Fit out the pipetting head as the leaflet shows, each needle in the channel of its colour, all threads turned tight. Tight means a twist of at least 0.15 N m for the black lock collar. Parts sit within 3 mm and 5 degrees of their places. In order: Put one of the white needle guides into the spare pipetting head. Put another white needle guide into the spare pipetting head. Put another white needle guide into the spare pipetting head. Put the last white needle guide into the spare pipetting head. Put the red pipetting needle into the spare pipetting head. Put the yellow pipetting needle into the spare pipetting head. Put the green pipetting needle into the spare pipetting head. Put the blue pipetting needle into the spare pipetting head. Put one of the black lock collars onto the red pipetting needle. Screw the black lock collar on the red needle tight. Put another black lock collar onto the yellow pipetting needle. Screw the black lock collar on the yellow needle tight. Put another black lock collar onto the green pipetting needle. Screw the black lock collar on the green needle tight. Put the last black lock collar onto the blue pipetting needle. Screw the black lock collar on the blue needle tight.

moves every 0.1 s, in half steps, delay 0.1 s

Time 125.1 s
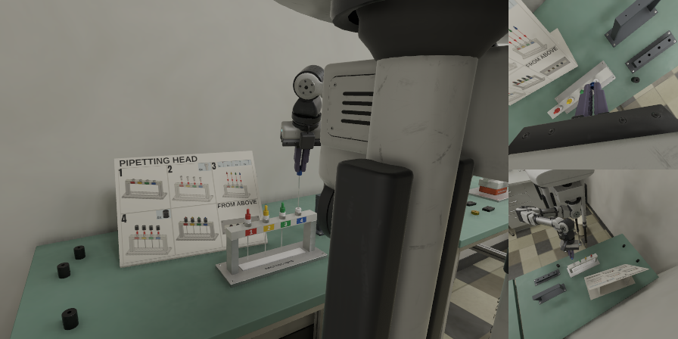C514 R528552450498594534600500506005e609514390

R502556498e508524498
R502556500
R500556500
R500554498
R500548498
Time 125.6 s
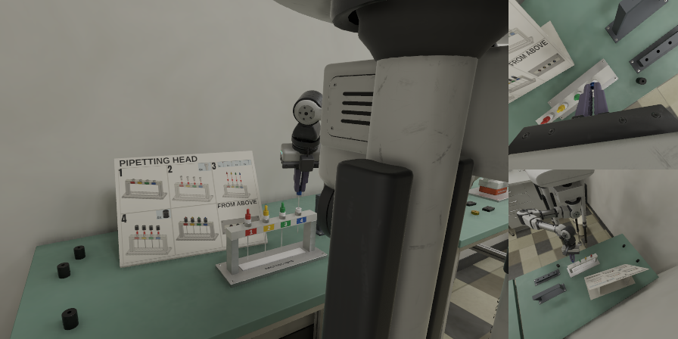C514 R529566449498594534600500506005e610521390

R502540500500500500519
R502522500
R500508500
hold
hold
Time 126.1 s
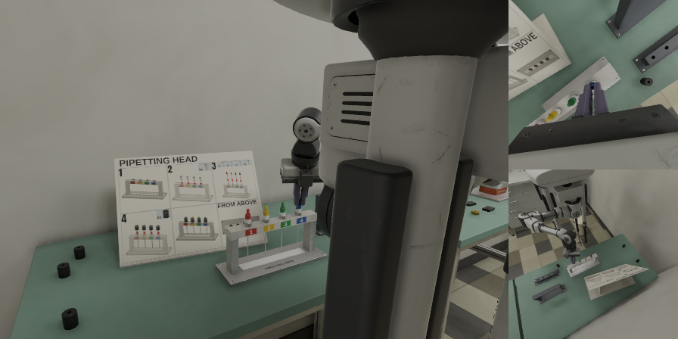C514 R529574449498594534600499506006e611525390

hold
hold
hold
R502476500500502500500e501484496
R508454498e502472489
R532448495498508500500
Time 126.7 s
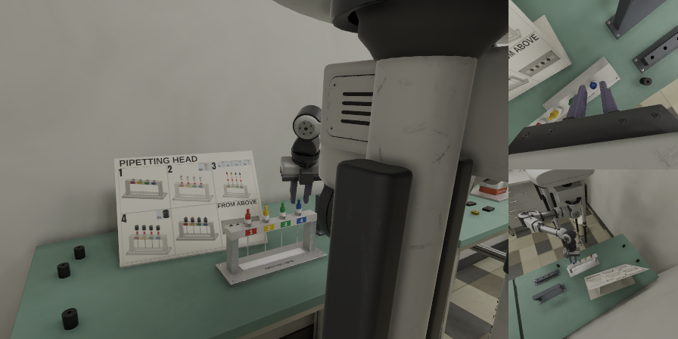C514 R529571449499594534600500505024e611524390

R554462492498514500500
R544478494498512500500e518474459
Re503458475
Re496448482
R512506499500504500517e501460475
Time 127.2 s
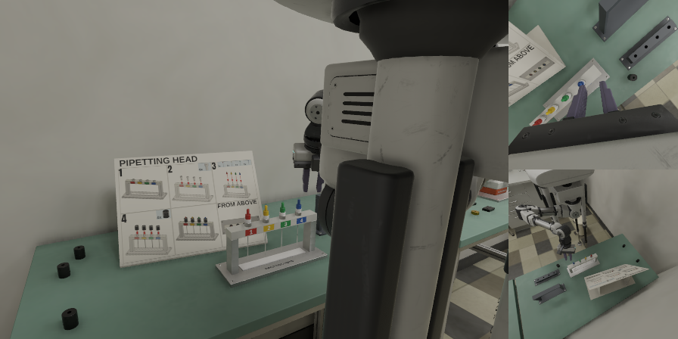C514 R537564448501594533600500499024e614517382

R554516492498516500500e520484451
R592532488496526501500e534512431
R606548487497528503500e535528427
R599564486498526500500
R587578487498524500500
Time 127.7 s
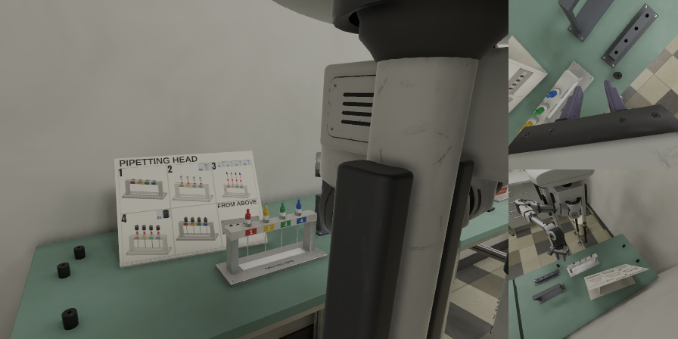C514 R554572446505595531598501482041e618515370

R575588489498522500500
R560596493498516500500e514544470
R544596494498512498500
R526578496
R512554497500504500500
